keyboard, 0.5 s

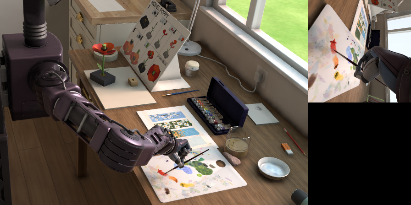R 189 931 1192, 59 80 -8, 14 0 99, 0, tips 15 31 91, 16 45 91, 6 37 58, -8 35 51, -18 34 46. Base. Camera 992, 5 51 86, 100 -10 0

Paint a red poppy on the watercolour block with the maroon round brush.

> a3 w1
